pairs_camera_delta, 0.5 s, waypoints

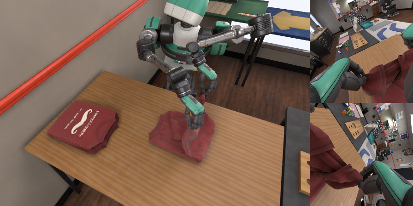R 154 91 825, -15 89 44, 89 31 -33, 0, tips 15 42 123, 21 58 126, 4 58 126, -12 52 122, -28 54 109. L 245 -58 953, -7 83 56, -90 -29 31, 0, tips 19 -44 123, 21 -58 126, 4 -56 126, -12 -50 122, -28 -52 109. Base. Camera 1746, -3 -67 -74

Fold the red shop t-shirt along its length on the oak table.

R: position x=+2 y=+0 z=-2 rotation rx=+0.4 ry=-0.2 rz=+0.1 grip=-1 thumb thumb_x=+2 thumb_y=+12 thumb_z=-4 index index_x=-1 index_y=-9 index_z=-3 middle middle_x=+0 middle_y=-5 middle_z=-2 ring ring_x=+0 ring_y=+1 ring_z=+0 little little_x=+0 little_y=+0 little_z=+0 | L: position x=+1 y=+0 z=-2 rotation rx=-0.2 ry=-0.1 rz=+0.6 grip=+1 thumb thumb_x=-1 thumb_y=-11 thumb_z=-5 index index_x=-1 index_y=+12 index_z=-4 middle middle_x=+0 middle_y=+4 middle_z=-2 ring ring_x=+0 ring_y=+0 ring_z=+0 little little_x=+0 little_y=+0 little_z=+0 | base forward=+0 left=+0 turn_left=+0.0
